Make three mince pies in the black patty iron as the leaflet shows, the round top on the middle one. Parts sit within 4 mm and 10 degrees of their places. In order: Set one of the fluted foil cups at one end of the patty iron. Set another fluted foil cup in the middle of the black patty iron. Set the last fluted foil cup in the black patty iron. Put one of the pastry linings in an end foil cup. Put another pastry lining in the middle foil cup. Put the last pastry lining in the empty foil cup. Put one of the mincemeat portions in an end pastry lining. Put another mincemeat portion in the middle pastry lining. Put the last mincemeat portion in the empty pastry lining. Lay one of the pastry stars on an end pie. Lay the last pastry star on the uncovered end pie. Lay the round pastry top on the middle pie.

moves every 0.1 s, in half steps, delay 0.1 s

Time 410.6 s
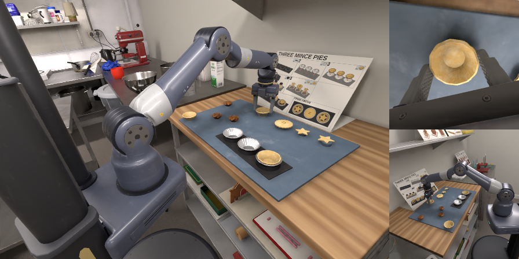C530 R577602460500600500580500440066e513516412

R497500499500500500509
R499498498500500500497
R499498498500500500496
R499496498500500500509
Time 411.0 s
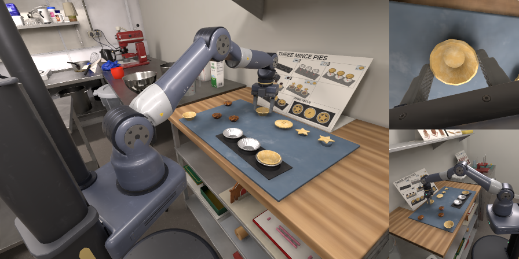C530 R577602460500600500580500440065e513516412

R499492498
R499486498500500500497
R499480498500500500509
R498466496
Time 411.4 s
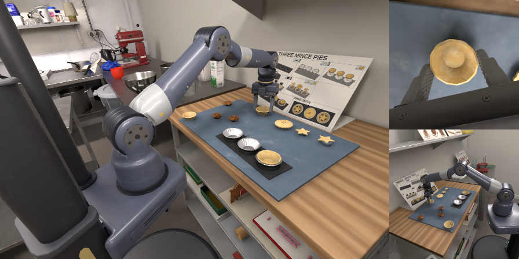C530 R577599460500600500580500440065e513515411

R493454490
R481454463
R467464434
R459478415
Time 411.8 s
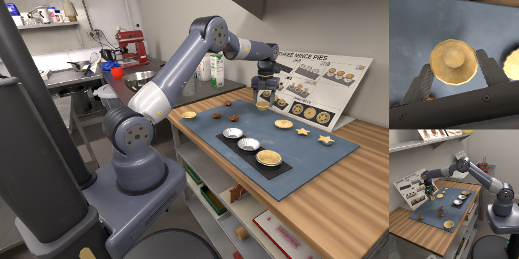C530 R574592455500600500580500440064e510509408

R457492410
R456498408
R454498404
R452498405
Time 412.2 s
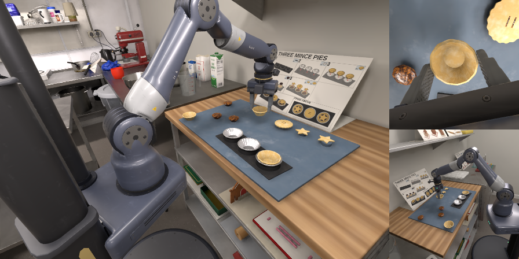C530 R563590433500600500580500440064e501490394

R453498407
R455498406
R456498408
R455498406
